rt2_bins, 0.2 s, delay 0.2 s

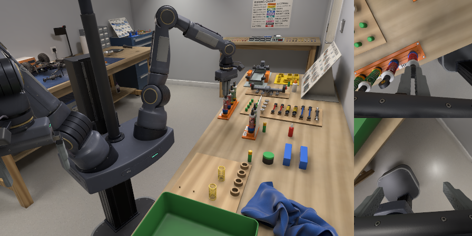R 309 -379 255, 0 1 -100, -39 -92 -1, 110. L 232 521 142, 0 0 -100, -22 -98 0, 7. Base. Camera 854 -449 589, -64 62 -45, 72 69 -7

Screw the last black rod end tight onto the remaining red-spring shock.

0 128 128 128 128 128 128 0 128 128 128 128 128 54 255 128 128 128
